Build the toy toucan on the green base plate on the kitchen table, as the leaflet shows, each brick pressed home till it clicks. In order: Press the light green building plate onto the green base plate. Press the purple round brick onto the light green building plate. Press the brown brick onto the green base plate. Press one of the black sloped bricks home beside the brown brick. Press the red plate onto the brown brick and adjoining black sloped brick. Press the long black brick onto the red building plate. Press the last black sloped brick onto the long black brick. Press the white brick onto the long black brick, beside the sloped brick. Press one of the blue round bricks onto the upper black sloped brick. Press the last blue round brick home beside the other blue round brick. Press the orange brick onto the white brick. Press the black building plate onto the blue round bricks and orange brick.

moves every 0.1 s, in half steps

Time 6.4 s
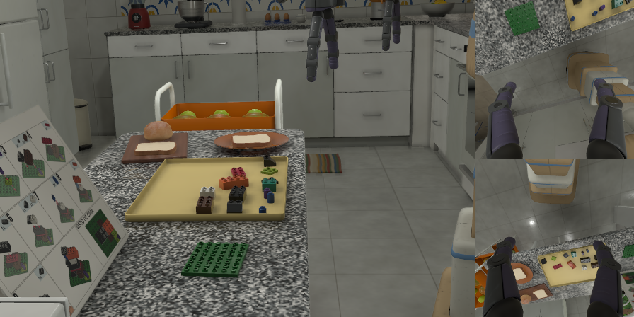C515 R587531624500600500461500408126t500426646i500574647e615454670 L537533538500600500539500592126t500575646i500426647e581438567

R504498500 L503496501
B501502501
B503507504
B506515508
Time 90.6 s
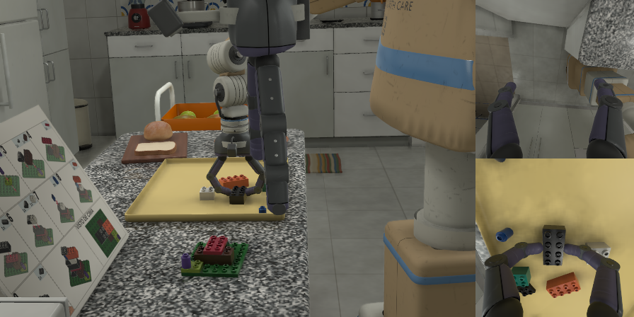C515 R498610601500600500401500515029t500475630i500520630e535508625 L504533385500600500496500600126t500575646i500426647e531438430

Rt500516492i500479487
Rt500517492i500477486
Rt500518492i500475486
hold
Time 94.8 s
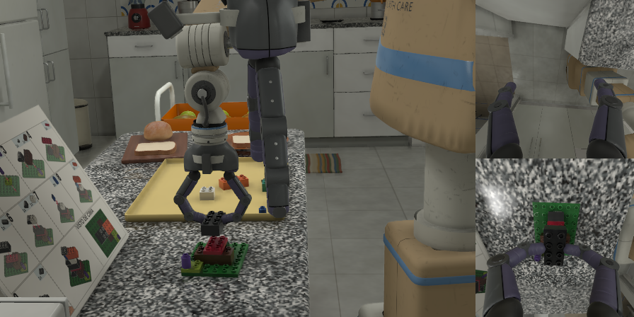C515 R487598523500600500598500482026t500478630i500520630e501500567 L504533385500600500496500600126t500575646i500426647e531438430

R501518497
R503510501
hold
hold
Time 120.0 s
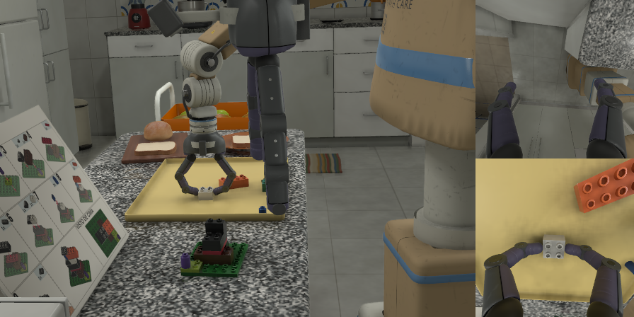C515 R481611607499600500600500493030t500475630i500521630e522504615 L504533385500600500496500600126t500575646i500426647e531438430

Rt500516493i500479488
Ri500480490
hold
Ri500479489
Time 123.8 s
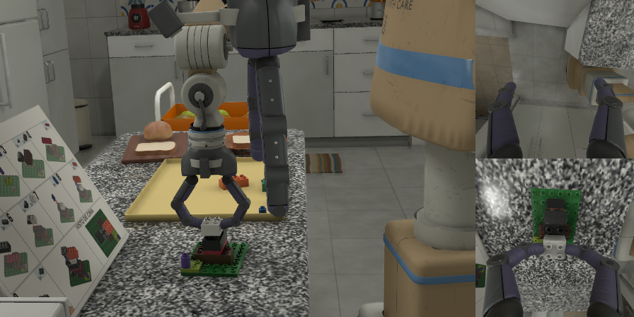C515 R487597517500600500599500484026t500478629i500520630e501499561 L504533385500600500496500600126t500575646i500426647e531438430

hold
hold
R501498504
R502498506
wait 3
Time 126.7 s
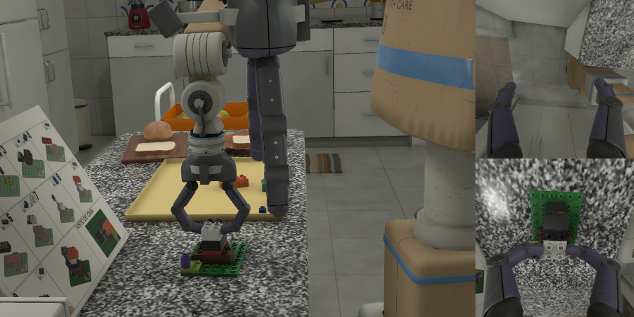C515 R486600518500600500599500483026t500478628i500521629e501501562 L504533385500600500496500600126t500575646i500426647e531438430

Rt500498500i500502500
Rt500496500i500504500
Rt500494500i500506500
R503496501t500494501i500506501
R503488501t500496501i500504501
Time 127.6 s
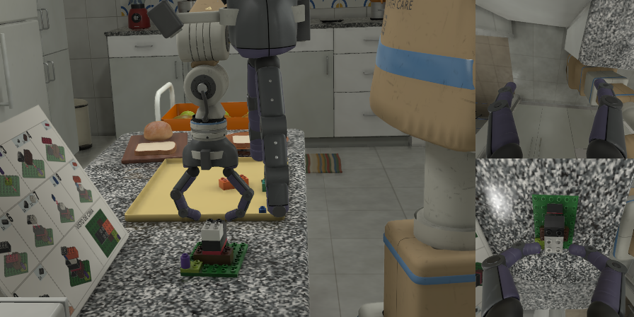C515 R487592520499600500598501481041t500471630i500529630e501496565 L504533385500600500496500600126t500575646i500426647e531438430

R519458548500518500500
R527480565499526498500
R533496579499534498500
R539504594499540498500
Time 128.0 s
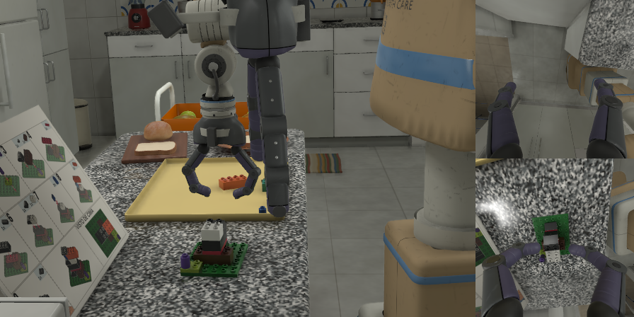C515 R492587532499600500593500463041t500471630i500529630e502494579 L504533385500600500496500600126t500575646i500426647e531438430

R542508602500544500500
R544510607502546499500e538506597
R544512607501546497500e545502594
R542512604499546498500
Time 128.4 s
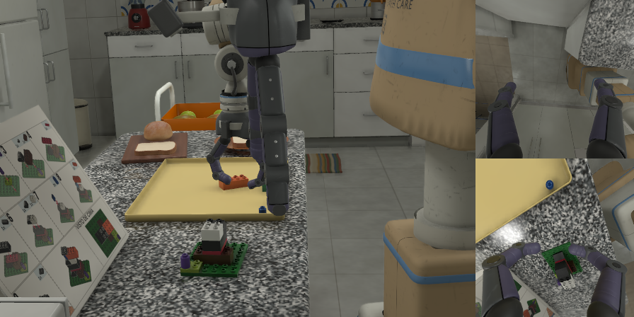C515 R499589551499600500579500439041t500471630i500529630e510495600 L504533385500600500496500600126t500575646i500426647e531438430

R543514599500546500500
R544516603502546499500
R541516600502544499500
R538518593500538500500
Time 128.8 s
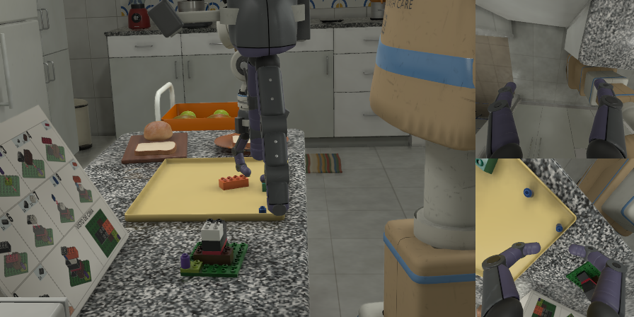C515 R508593575500600500551500414041t500471630i500529630e525497619 L504533385500600500496500600126t500575646i500426647e531438430

R535522585500532500500
R531526574500524500500
R524526555502516499500
R518528540502512499500
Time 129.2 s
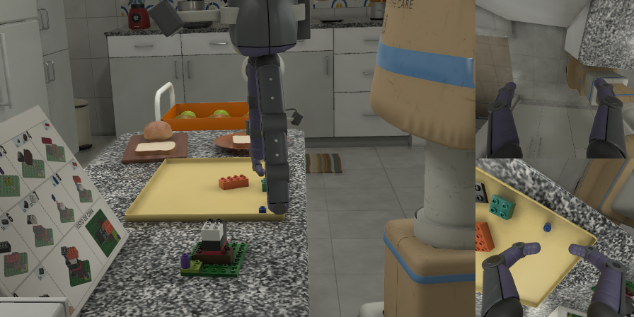C515 R514598590500600499536499407041t500471630i500529630e539499628 L504533385500600500496500600126t500575646i500426647e531438430

R510530526
R508526514
R507518506
R503508501
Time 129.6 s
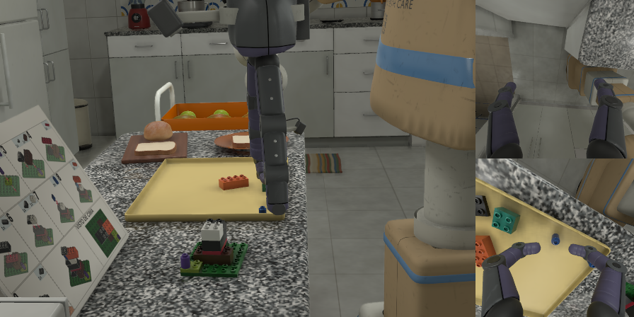C515 R516605595501600500532500405041t500471630i500529630e541501629 L504533385500600500496500600126t500575646i500426647e531438430

hold
hold
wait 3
R502496495
hold
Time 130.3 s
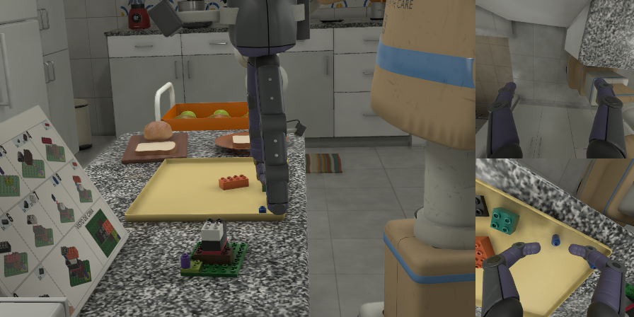C515 R516605595500600500532500405041t500471630i500529630e541501629 L504533385500600500496500600126t500575646i500426647e531438430

hold
R501498497
hold
Rt500506500i500495500
R502504499
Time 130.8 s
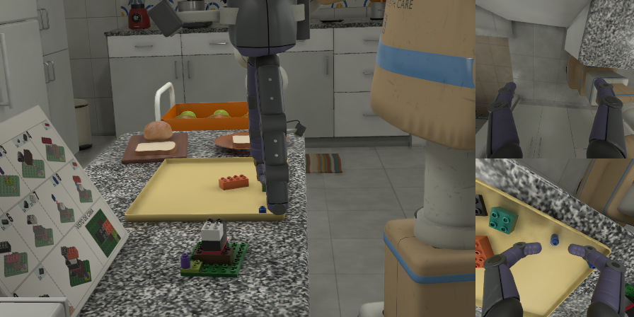C515 R516605594500600500532500405036t500474630i500526630e540501629 L504533385500600500496500600126t500575646i500426647e531438430

R502514499t500505500i500495500
R502520499t500498500i500499500
R501520497t500501499i500495498
R501514497t500502500i500498500e489504494
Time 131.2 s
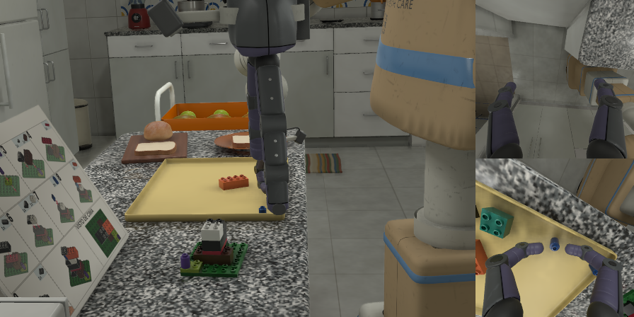C515 R516610594501600500532500405029t500476629i500522629e539503628 L504533385500600500496500600126t500575646i500426647e531438430

R502508499t500504499i500493498e492500497
R502502499t500499500i500501501
Rt500504499i500494498
Rt500500501i500503502
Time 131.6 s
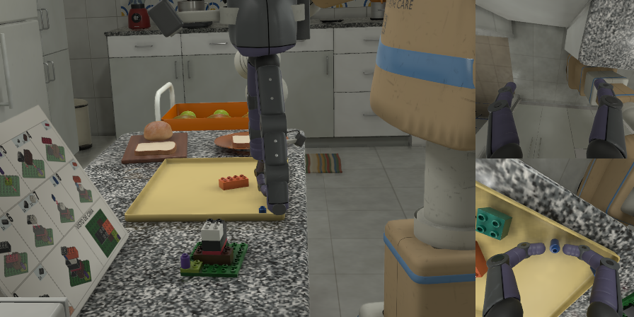C515 R516611595500600500532500405022t500479629i500518629e538504627 L504533385500600500496500600126t500575646i500426647e531438430

hold
Rt500504501i500497502
hold
Rt500505500
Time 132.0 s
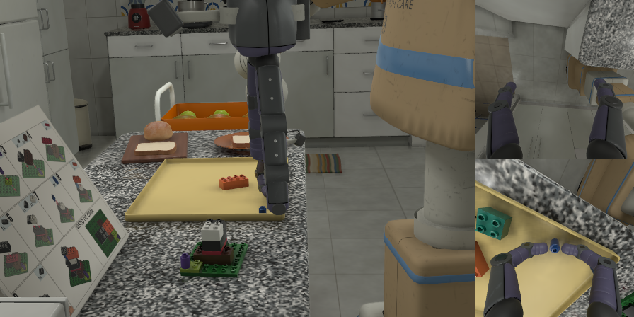C515 R516611594500600500532500405017t500483630i500517631e538504627 L504533385500600500496500600126t500575646i500426647e531438430

Rt500504500i500494500
R502498499t500503500i500494500
Rt500498500i500499499
Rt500500498i500496497
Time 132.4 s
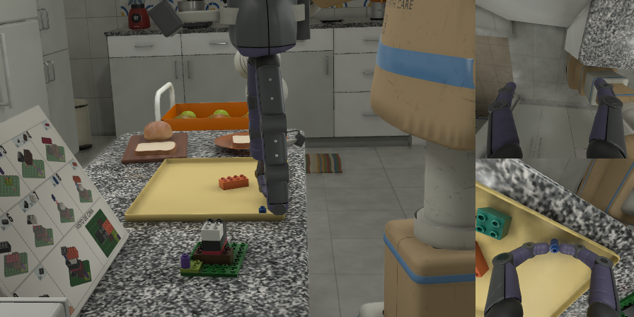C515 R516611594500600500532500405013t500484630i500514631e538504627 L504533385500600500496500600126t500575646i500426647e531438430

Rt500504497i500492495
Rt500507496i500490494
Ri500491495
Rt500507497i500490495
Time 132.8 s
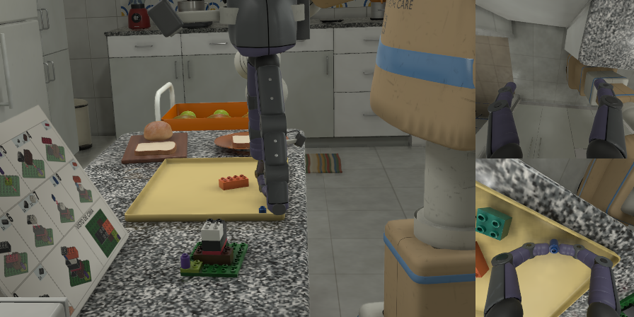C515 R516611595500600500532500405010t500485629i500512630e538504627 L504533385500600500496500600126t500575646i500426647e531438430

hold
hold
R502488499
R501478497
R500460494
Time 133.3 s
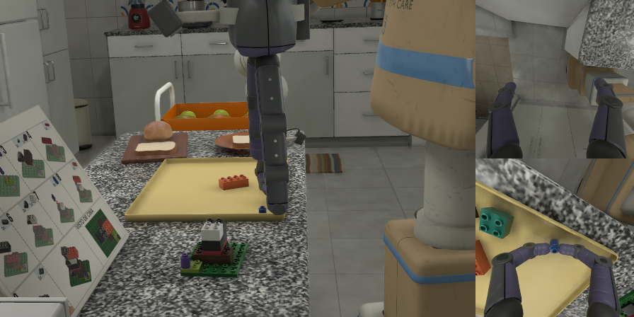C515 R516609594500600500532500405010t500486629i500512630e539503628 L504533385500600500496500600126t500575646i500426647e531438430

R500444489
R493430477
R487428462
R480438443500500500500
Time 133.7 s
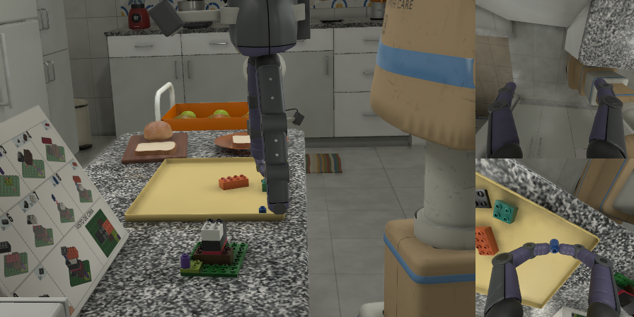C515 R514597590500600500532500405010t500486629i500512630e538498628 L504533385500600500496500600126t500575646i500426647e531438430

R476454426e433480460
R469464409
R463472399500498500500
R463476392
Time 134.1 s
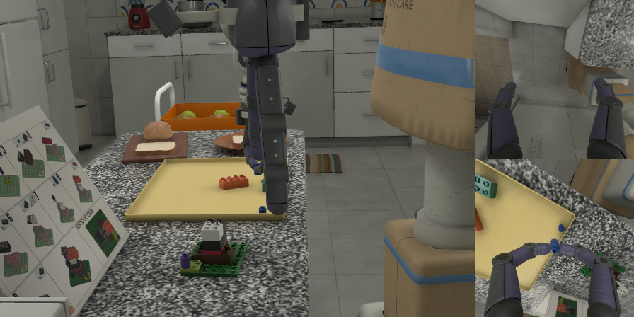C515 R507589573500600500533500406010t500486629i500512630e523495617 L504533385500600500496500600126t500575646i500426647e531438430

R461478389e417480401
R460480387e424472392
R461482393500498500500
R461484395
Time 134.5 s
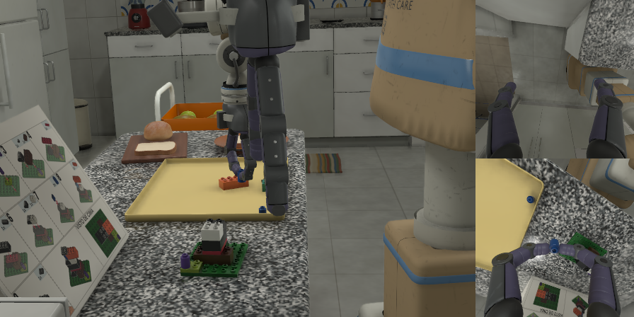C515 R499585550500600500534500406010t500486629i500512630e508491596 L504533385500600500496500600126t500575646i500426647e531438430

R465486400
R470490411
R473496420
R479506440
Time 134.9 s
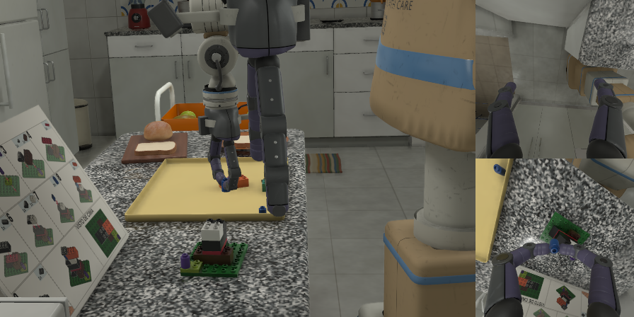C515 R492584531500600500534500406010t500486629i500512630e502491577 L504533385500600500496500600126t500575646i500426647e531438430

R485516456
R490528474
R495534487
R499528496
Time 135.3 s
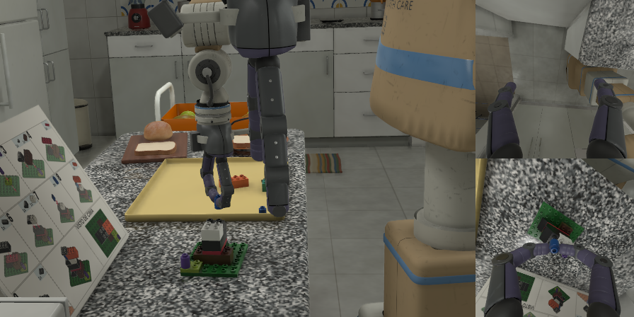C515 R489589524500600500534500406010t500486629i500512630e501495569 L504533385500600500496500600126t500575646i500426647e531438430

R502516499
R503506501
hold
hold
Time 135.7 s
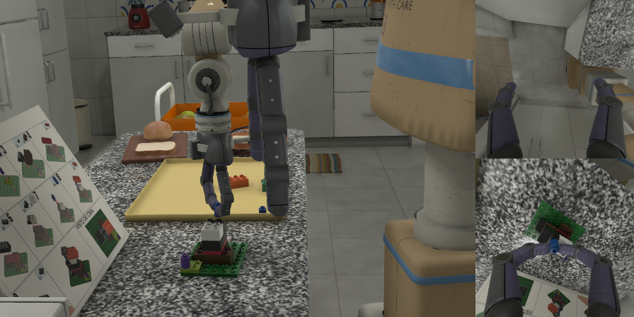C515 R489592523500600500534500406010t500486629i500512630e501497569 L504533385500600500496500600126t500575646i500426647e531438430

hold
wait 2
R504498505
hold
hold
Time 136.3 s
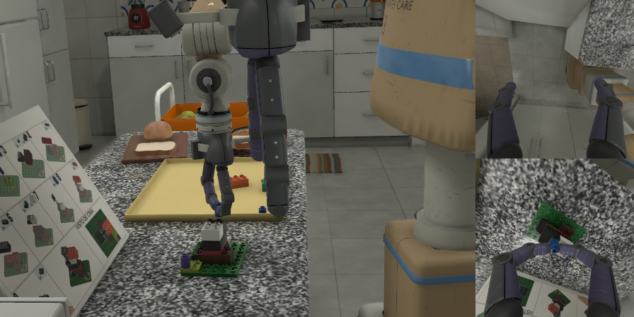C515 R489592524500600500534500406010t500486629i500512630e501497569 L504533385500600500496500600126t500575646i500426647e531438430

hold
R503500501
R501502502
R500506500
R502506499
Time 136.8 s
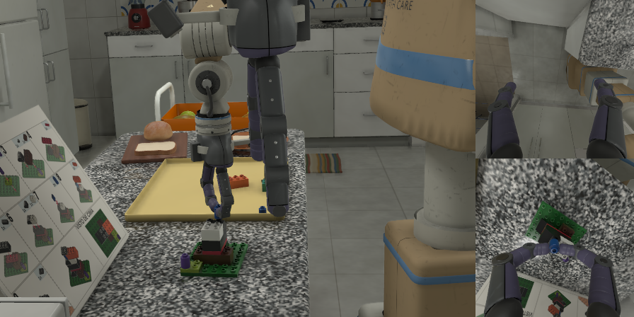C515 R489593524500600500534500406010t500486629i500512630e501498569 L504533385500600500496500600126t500575646i500426647e531438430

R503506501
R503506501
R503506501
R503508501
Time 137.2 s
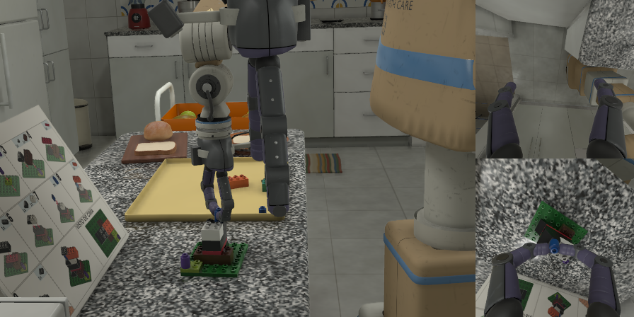C515 R489595524500600500534500406010t500486629i500512630e501499569 L504533385500600500496500600126t500575646i500426647e531438430

R503508501
R503508501500498500500
R503508501
R503496501500500500500
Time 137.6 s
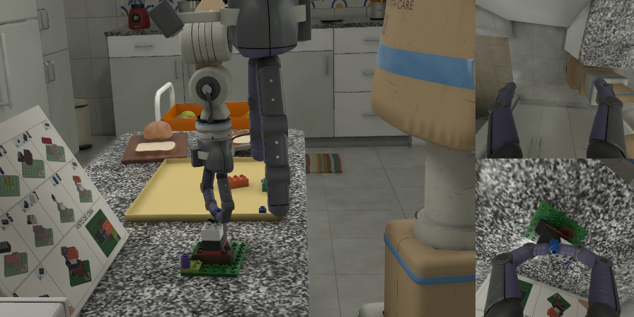C515 R489595524500600500535500406010t500485628i500513629e501499569 L504533385500600500496500600126t500575646i500426647e531438430

hold
R503498501
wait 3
Rt500503499i500493498
R503498501t500501500i500499500
Rt500498500i500502500
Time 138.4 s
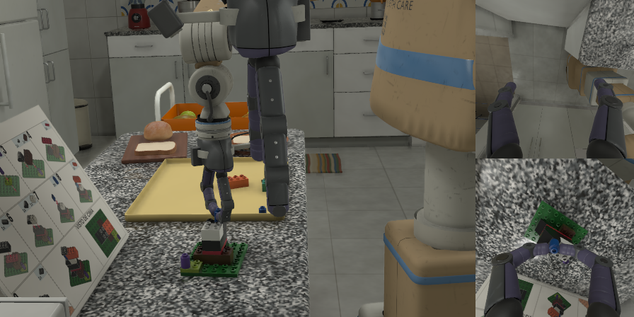C515 R489595524500600500534500406012t500485629i500513630e501499569 L504533385500600500496500600126t500575646i500426647e531438430

Rt500496500i500504500
R503498501t500494501i500507500
R503496501i500507500
R503488501i500504500
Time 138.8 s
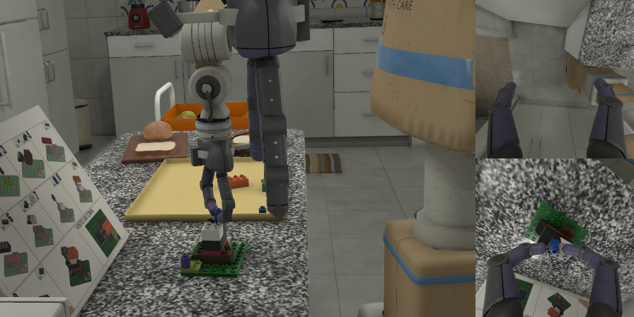C515 R489595524500600500534500406024t500479630i500520630e501499569 L504533385500600500496500600126t500575646i500426647e531438430

R503476503
R505458507
R508446516
R513446529e500452528
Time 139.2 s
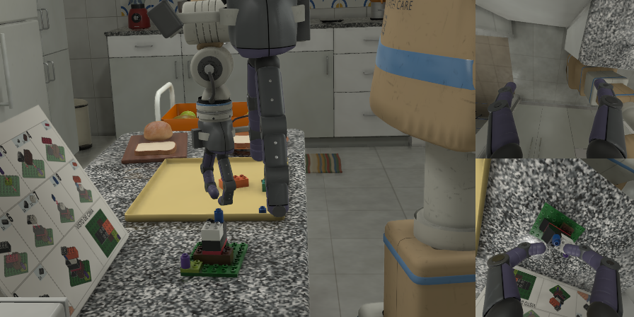C515 R490586526500600500534500406025t500478630i500520630e501495572 L504533385500600500496500600126t500575646i500426647e531438430

R521460543e504452539
R529482559
R534504572
R540516585
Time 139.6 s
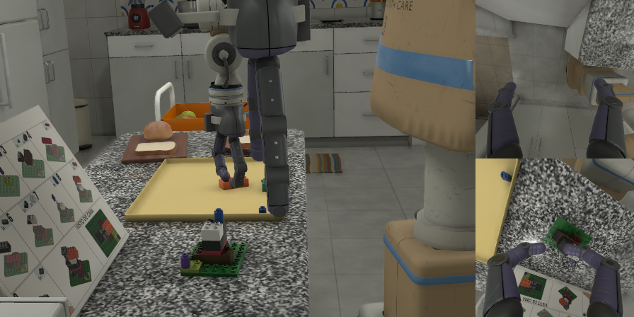C515 R496584539500600500534500406025t500478630i500520630e503489583 L504533385500600500496500600126t500575646i500426647e531438430

R542522593
R542524593500502500500
R542528591
R541532583
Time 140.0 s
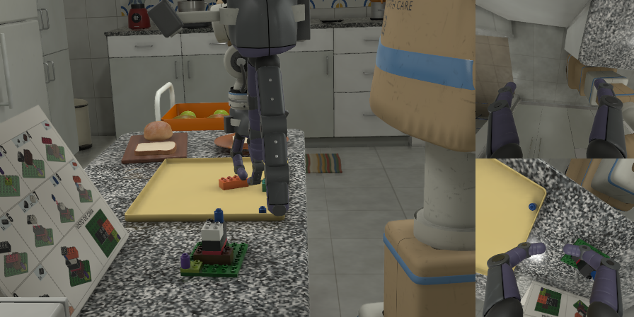C515 R504590558499600500533500406025t500478630i500520630e511493601 L504533385500600500496500600126t500575646i500426647e531438430

R535536574
R528542560
R523544549
R517544534
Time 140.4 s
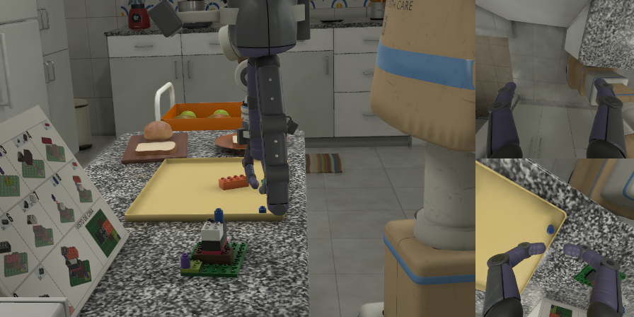C515 R509599570500600500533500406025t500478630i500520630e519498613 L504533385500600500496500600126t500575646i500426647e531438430

R512540521
R506530510
R504518505
hold
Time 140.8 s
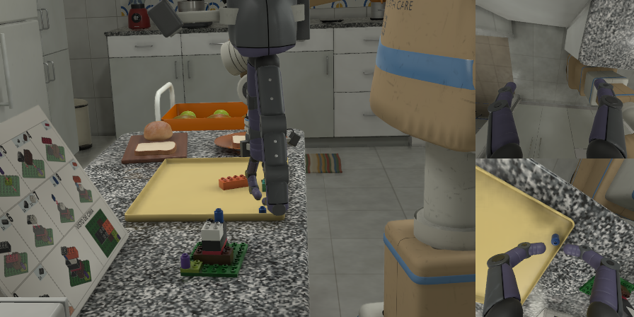C515 R510605572500600500533500406025t500478630i500520630e521502614 L504533385500600500496500600126t500575646i500426647e531438430

R502500499
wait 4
R503498497
hold
hold
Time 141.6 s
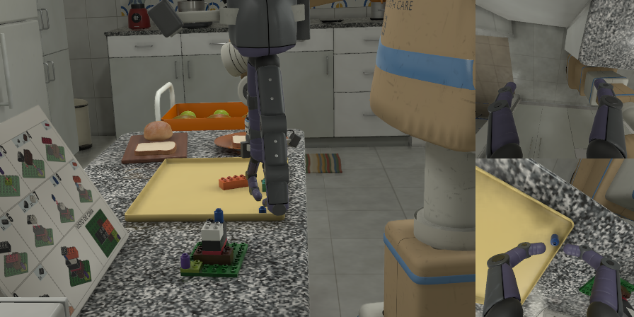C515 R510605572500600500533500406025t500478630i500520630e521503614 L504533385500600500496500600126t500575646i500426647e531438430

hold
R502500499t500502500i500499500
R502504499t500504498i500495498
R502508499t500502500i500499500
R502508499t500503499i500495499
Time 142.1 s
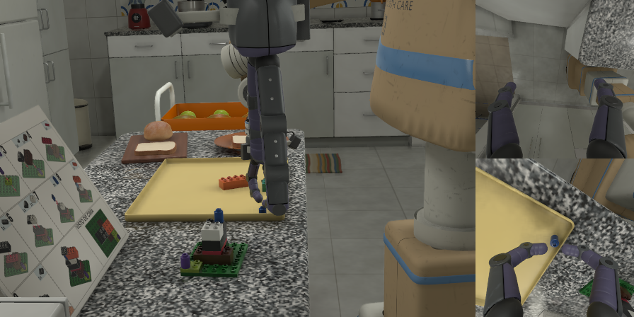C515 R510607572500600500533500406020t500481629i500518629e521504614 L504533385500600500496500600126t500575646i500426647e531438430

R500506500t500500501i500499500
R502504499t500503499i500495498
R502500499t500499501i500502502
Ri500503502
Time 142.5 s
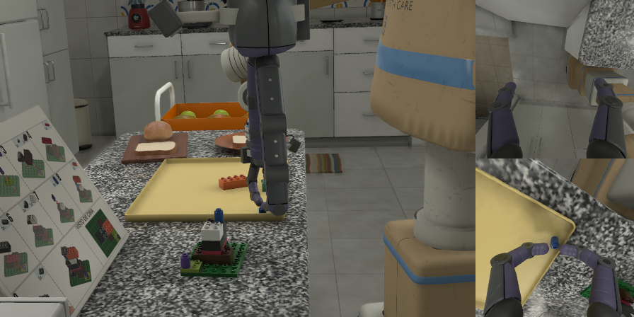C515 R510608572500600500533500406015t500483629i500515629e521505613 L504533385500600500496500600126t500575646i500426647e531438430

Rt500498501
hold
Rt500506500i500495500
hold
